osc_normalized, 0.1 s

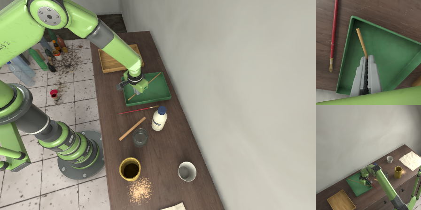R 464 -165 28, 9 2 -100, -20 98 0, 3. Camera 222 -518 666, 39 32 -86, 78 -62 12

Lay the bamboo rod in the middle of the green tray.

[0.000, 0.000, 0.000, 0.000, 0.000, 0.000, 1.00]
